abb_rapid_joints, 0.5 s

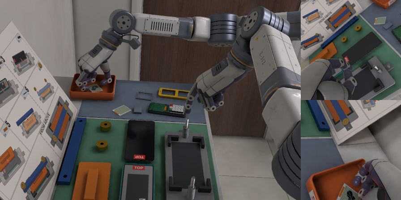R joints 70 24 -50 45 71 -64 -27, 762 -222 858, 0 0 -100, 80 60 0, 24, tips 16 20 107, 16 73 108, 6 43 72, -10 41 62, -22 39 57. L joints 96 32 -79 122 76 -99 88, 443 58 995, -19 0 -98, -98 0 19, 0, tips 33 -78 95, 29 -110 121, 5 -40 64, -10 -38 59, -22 -38 54. Torso joints 617. Camera 606 786 1497, -1 -83 -55, -100 -2 5
T_ROB_R: MoveAbsJ [70.1,23.9,-50.0,45.3,70.9,-64.2,-27.3], vmax, fine, tool0;
T_ROB_R: g_MoveTo 23.6;
T_ROB_R: Set_thumb [16.3,19.6,106.7];
T_ROB_R: Set_index [16.5,73.3,107.6];
T_ROB_R: Set_middle [6.3,43.1,72.4];
T_ROB_R: Set_ring [-10.0,40.5,62.1];
T_ROB_R: Set_little [-21.5,39.0,56.6];
T_ROB_L: MoveAbsJ [95.9,32.1,-79.2,122.2,75.7,-98.6,87.6], vmax, fine, tool0;
T_ROB_L: g_MoveTo 0.0;
T_ROB_L: Set_thumb [32.8,-78.1,94.5];
T_ROB_L: Set_index [29.0,-109.5,121.5];
T_ROB_L: Set_middle [5.0,-39.8,63.6];
T_ROB_L: Set_ring [-9.8,-38.0,59.0];
T_ROB_L: Set_little [-22.3,-37.7,54.3];
Set_torso [617.2];

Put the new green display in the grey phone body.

T_ROB_R: MoveAbsJ [68.0,28.4,-53.7,65.8,54.4,-67.3,11.4], vmax, fine, tool0;
T_ROB_R: g_MoveTo 23.4;
T_ROB_R: Set_thumb [16.3,20.2,106.7];
T_ROB_R: Set_index [16.5,73.3,107.5];
T_ROB_R: Set_middle [6.3,43.9,73.7];
T_ROB_R: Set_ring [-10.0,40.2,65.5];
T_ROB_R: Set_little [-21.1,39.1,59.4];
T_ROB_L: MoveAbsJ [95.9,32.2,-79.2,122.3,75.7,-98.6,87.6], vmax, fine, tool0;
T_ROB_L: Set_index [29.0,-109.7,121.4];
T_ROB_L: Set_middle [5.1,-39.9,64.1];
T_ROB_L: Set_ring [-10.0,-38.0,59.3];
T_ROB_L: Set_little [-22.1,-37.7,54.3];
